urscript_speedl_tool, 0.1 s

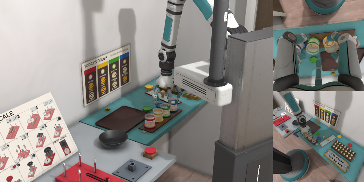R 147 861 1866, 0 100 0, -100 0 9, 88, tips 0 -54 147, 48 -16 147, 31 42 147, -29 41 147, -49 -16 147. Base. Camera 971, 0 40 92, 100 1 0

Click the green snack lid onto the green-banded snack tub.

speedl(in_tool([-0.021, 0.111, -0.014, -0.03, 0.00, 0.12]), a=5)
rq_move(141)
set_thumb([0.000, 0.032, 0.000])
set_index([0.000, 0.000, 0.000])
set_middle([-0.015, -0.025, 0.000])
set_ring([0.000, 0.000, 0.000])
set_little([0.000, 0.000, 0.000])
set_base([0.000, 0.000, 0.00])
